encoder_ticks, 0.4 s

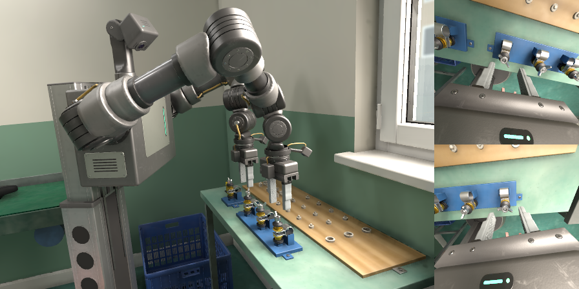R joints 116 8 -127 104 -53 17 -32, 506 -101 133, 0 0 -100, 57 -82 1, 51. L joints 115 9 -118 124 -57 8 49, 402 90 132, 0 0 -100, 46 -89 0, 50. Torso joints 677. Base. Camera 481 -899 455, -17 97 -19, 98 16 -7
3365,2143,607,3229,1444,2245,1681,51,3355,2148,707,3464,1396,2135,2605,50,677,0,0,2048

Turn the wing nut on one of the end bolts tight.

3349,2140,601,3244,1457,2219,1370,51,3333,2155,698,3472,1393,2108,2711,50,676,0,0,2048
